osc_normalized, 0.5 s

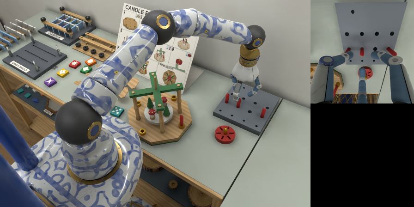R 624 -199 103, -1 1 -100, -49 -87 0, 50, tips 0 -33 147, 28 17 146, -28 17 147. Base. Camera -153 -446 879, 52 46 -72, 60 -80 -8

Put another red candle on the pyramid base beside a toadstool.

[0.002, 0.004, -0.081, -0.004, -0.030, 0.014, 0.55, 0.000, 0.069, 0.000, -0.057, -0.039, 0.001, 0.062, -0.039, 0.001, 0.000, 0.000, 0.000]
